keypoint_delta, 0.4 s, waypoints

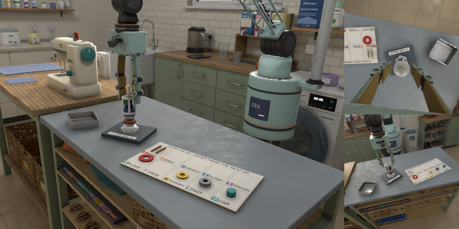R -156 314 1093, 0 100 0, -70 0 71, 74. Camera 477, 1 33 94, 100 -3 0

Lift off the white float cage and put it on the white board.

R500500500481501518518501481
